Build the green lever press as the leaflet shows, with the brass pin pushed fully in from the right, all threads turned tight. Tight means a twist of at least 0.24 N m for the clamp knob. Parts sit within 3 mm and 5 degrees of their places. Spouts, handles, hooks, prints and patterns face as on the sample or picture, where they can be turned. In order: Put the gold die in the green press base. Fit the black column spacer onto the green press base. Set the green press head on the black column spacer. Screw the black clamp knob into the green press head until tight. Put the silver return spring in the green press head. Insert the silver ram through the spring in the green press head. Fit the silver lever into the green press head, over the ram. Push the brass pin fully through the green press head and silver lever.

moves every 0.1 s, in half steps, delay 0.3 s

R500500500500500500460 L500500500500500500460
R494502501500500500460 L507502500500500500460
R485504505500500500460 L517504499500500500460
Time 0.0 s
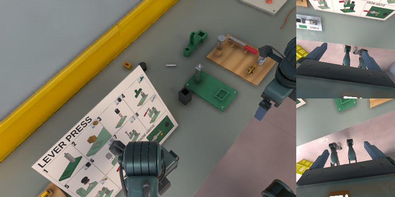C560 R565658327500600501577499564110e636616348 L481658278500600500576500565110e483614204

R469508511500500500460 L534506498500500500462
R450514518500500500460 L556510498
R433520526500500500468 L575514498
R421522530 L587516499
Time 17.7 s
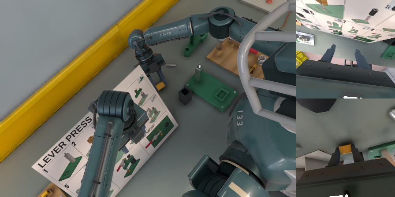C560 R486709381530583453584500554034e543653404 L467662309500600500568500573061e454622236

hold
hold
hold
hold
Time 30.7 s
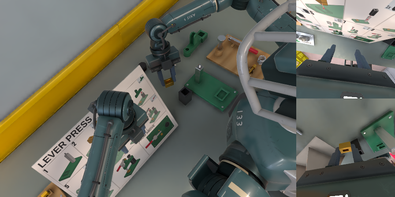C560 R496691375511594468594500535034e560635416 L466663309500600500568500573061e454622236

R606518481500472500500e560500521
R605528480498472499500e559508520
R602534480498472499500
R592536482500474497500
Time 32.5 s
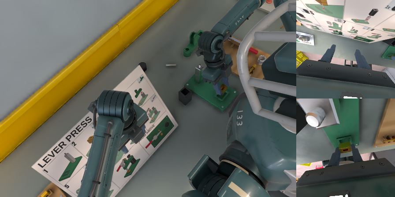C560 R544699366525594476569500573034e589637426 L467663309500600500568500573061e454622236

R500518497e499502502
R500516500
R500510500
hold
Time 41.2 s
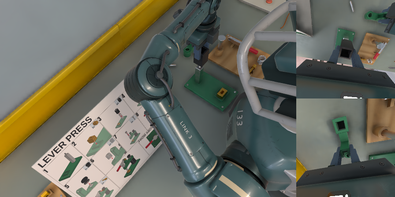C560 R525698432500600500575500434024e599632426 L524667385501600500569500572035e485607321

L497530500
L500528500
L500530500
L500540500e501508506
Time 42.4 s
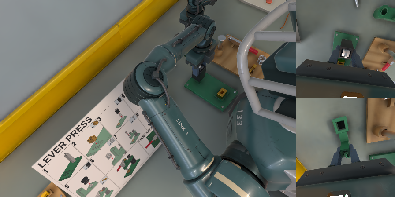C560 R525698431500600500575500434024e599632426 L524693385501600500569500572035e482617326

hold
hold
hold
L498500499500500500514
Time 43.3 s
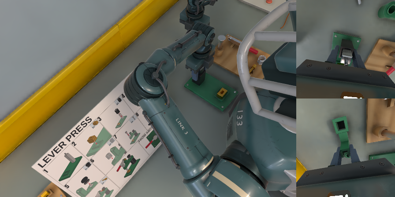C560 R525698431500600500575500434024e599632426 L524698385500600500569500572045e482619327

R500486500 L500488500e505488497
R500468500 L500472500
R500438497502496501500 L501446498
R502412488502492501500 L498426496500500500511
R504404473500482500500e506460489 L491420482
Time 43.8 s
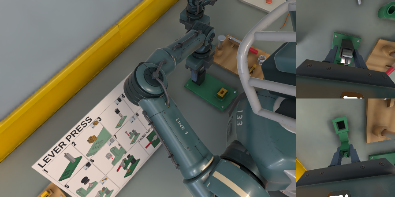C560 R525697431500600500575500434024e599632426 L524697385500600500569500572049e482618327

R506410461501470498500e507462488 L482428465
R508428452501464498500e508472491 L470452442
R509448451500464500500e506480492 L460480423
R509462451500464500500e508484494 L457502413
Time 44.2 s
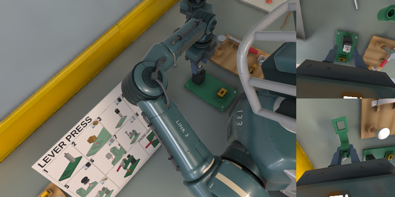C560 R526681429500600500580500440024e601626424 L523683383500600500569500572049e481612323

R511472449500464500500e507488495 L454516408
R509476448500462500500 L452520407
R508482449500462500500 L452522407e453498418
R508484449500464500500 L454522408e460500413
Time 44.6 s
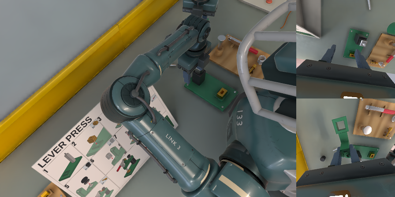C560 R528669418500600500593500465024e602621422 L515677368500600500569500572060e471606309

R511486449500464500500 L455520409
R511490449500462500500 L458518416
R509492451500464500500 L461516427
R509492451500464500500 L472512449
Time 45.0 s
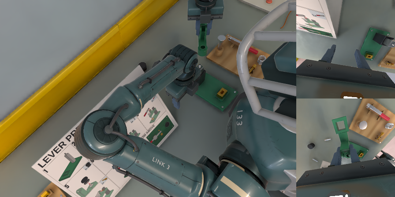C560 R530666406500600500600500493024e603620422 L505682347501600500569500572060e460606290

R511492449500462500500e493488496 L484508469
R511494452500464500500e491488495 L494504485
R508492452500464500500e490490497
R509494451500462500500e485492496 L498500499
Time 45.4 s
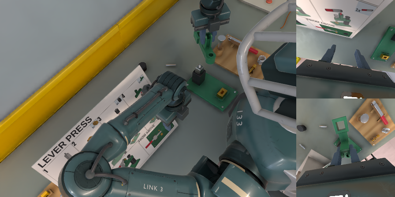C560 R532664395500600500598500522024e602619421 L496685331501600500569500572060e453610273

R509496451500462500500e485492496
R510498454500464500500e484492497
R507500457500466500500e486492499
R505506468500472500500
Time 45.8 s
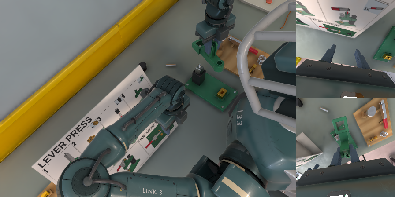C560 R534664384500600501587500549024e599617420 L496686329500600499569500572060e453610271

R504508480500480500500
R502504491
R503498497500498500500
hold
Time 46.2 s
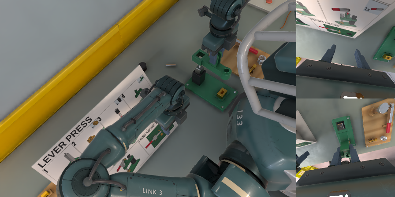C560 R536665375500600501572499570024e596616420 L495686329500600499569500572060e453610271

hold
hold
hold
hold
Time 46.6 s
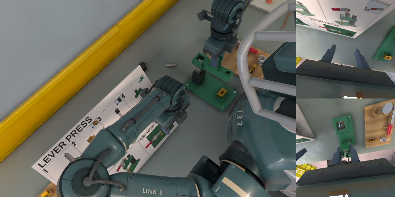C560 R536666374501600500569499573024e595616420 L495685329500600499569500572060e453610271

R499510502
R500522503500500503500
R502526501
R501524498
R498526499
R500528500
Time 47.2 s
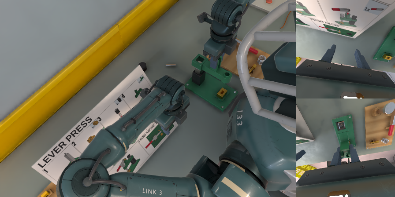C560 R536669374499600500569500572024e595617421 L495686329500600499569500572060e453610271

R499532502500500500500
R500524500
R500508500e500498500
Re501494498
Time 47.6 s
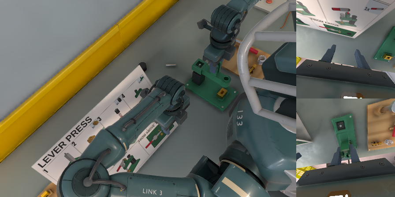C560 R536676374500600500569500573024e595620422 L495685329500600499569500572060e453610271

hold
hold
R500500500500500500513
hold
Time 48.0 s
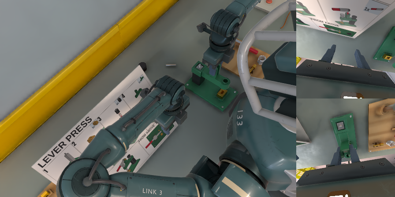C560 R536679374500600500569500572024e594621422 L495685329500600499569500572060e453610271

hold
hold
hold
hold
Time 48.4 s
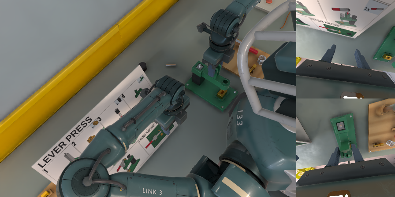C560 R536679374499600500569500572037e594621422 L495685329500600499569500572060e453610271

R500488500
R500474500
R500458500
R499448502500500500521
R489458507
R474478513e488486493
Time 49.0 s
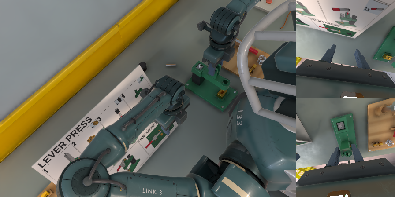C560 R536676374500600500569500573037e595621422 L495686329500600499569500572060e453610271

R453504523
R435522532500502500500
R424536539
R418540544
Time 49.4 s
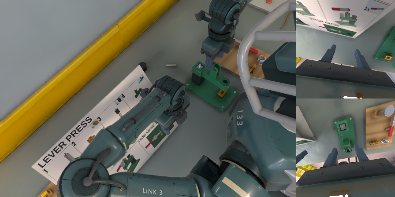C560 R534667376500600500569500573058e594617421 L495686329500600499569500572060e453610271

R415542544500502500500e443518494
R415542544
R415540544
R415542544502502501500
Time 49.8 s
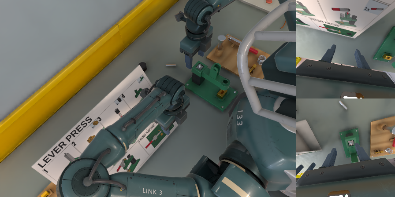C560 R517674384500600500569500572058e583621421 L495685329500600499569500572060e453610271

R415542544
R415542544
R415542544
R416542542500502503500
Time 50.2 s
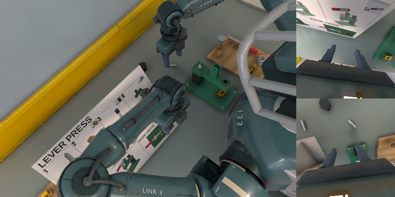C560 R498683394501600500571500571058e569627418 L495685329500600499569500572060e453610271

R421538539
R432534535
R451524525
R470514514
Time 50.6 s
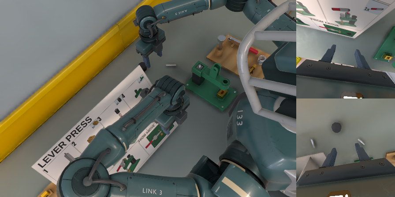C560 R480691403500600500571500570058e554634412 L495685329500600499569500572060e453610271

R486506507502502501500
hold
R499500502500500500500
hold
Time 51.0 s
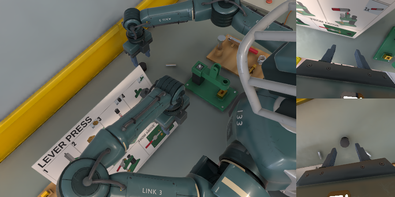C560 R469697409500600500571501570058e544640404 L495685329500600499569500572060e453610271

hold
hold
hold
R501510498
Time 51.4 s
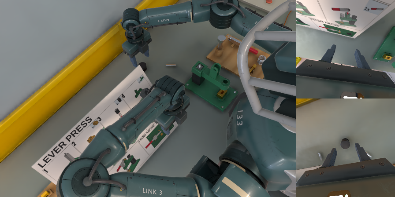C560 R468697409500600500572500570058e543640403 L495685329500600499569500572060e453610271

R501522496500500500489
R500534497
R500538497
R500536497
R500526500
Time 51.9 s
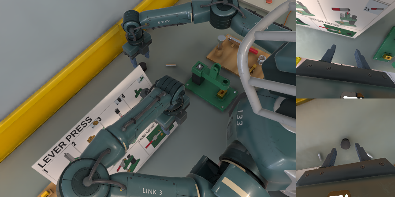C560 R468699409500600500572500570058e543642404 L495685329500600499569500572060e453610271

R500514500
hold
hold
R502498501500500500460
